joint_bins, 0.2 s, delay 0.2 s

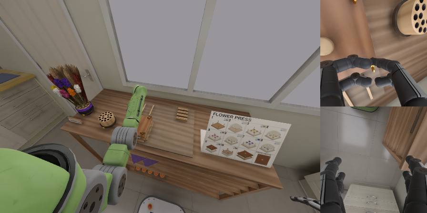R joints 67 -26 95 47 115 154 36, 236 -552 153, 0 0 -100, 98 22 0, 126, tips 18 -74 147, 18 74 147, -18 74 147, -18 -74 147. L joints 9 20 53 30 18 -122 -76, 605 387 116, -2 41 -91, 26 88 39, 0, tips 1 -2 145, 18 -11 108, -18 -11 108, -18 11 109. Torso joints 761. Base. Camera 112 20 752, 69 18 -70, 25 -97 0

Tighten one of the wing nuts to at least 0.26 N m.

128 128 128 128 128 128 128 255 128 128 128 128 128 128 128 128 128 128 128 128 131 136 128 115 135 130 183 0 128 128 128 128 128 128 128 128 128 128 128 128 128 128 128 128
